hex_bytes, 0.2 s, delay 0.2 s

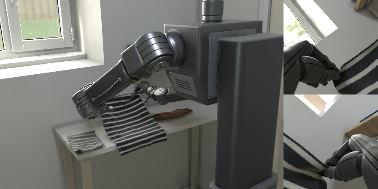R -44 455 1587, -52 55 65, -34 -83 44, 0, tips 10 36 104, 17 40 105, 1 40 107, -10 38 102, -23 40 92. L -242 456 1461, -14 56 82, 10 83 -55, 0, tips 14 -37 105, 18 -42 106, 6 -40 106, -11 -38 102, -23 -39 92. Base. Camera 1420, -1 29 96, 100 3 0

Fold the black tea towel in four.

800800800800800800FFF800800800800800800800800800800800800800800800800800800800800800FFE800800800800800800800800800800800800800800800800800800
